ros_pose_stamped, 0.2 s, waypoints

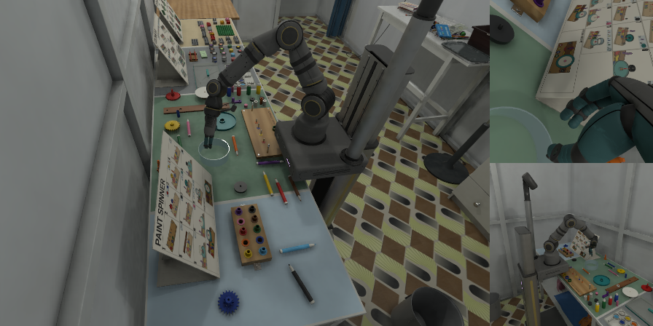R 473 -24 117, 7 -11 -99, 39 92 -7, 28, tips 12 19 104, 20 59 105, 6 60 105. Base. Camera 519 758 858, -16 -65 -74, -98 19 5
pose: {position: {x: 0.4729, y: -0.0237, z: 0.1169}, orientation: {x: 0.198, y: 0.978, z: -0.044, w: 0.046}}
gripper: {position: 0.0278}
thumb: {thumb_x: 0.0122, thumb_y: 0.0192, thumb_z: 0.1043}
index: {index_x: 0.0196, index_y: 0.0594, index_z: 0.1054}
middle: {middle_x: 0.0056, middle_y: 0.0598, middle_z: 0.1051}
base: {forward: 0.0000, left: 0.0000, turn_left: 0.000}

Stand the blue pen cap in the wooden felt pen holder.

pose: {position: {x: 0.5131, y: -0.1328, z: 0.1157}, orientation: {x: 0.365, y: 0.927, z: -0.058, w: 0.062}}
gripper: {position: 0.0284}
thumb: {thumb_x: 0.0123, thumb_y: 0.0185, thumb_z: 0.1042}
index: {index_x: 0.0196, index_y: 0.0593, index_z: 0.1054}
middle: {middle_x: 0.0056, middle_y: 0.0599, middle_z: 0.1050}
base: {forward: 0.0006, left: -0.0003, turn_left: 0.000}
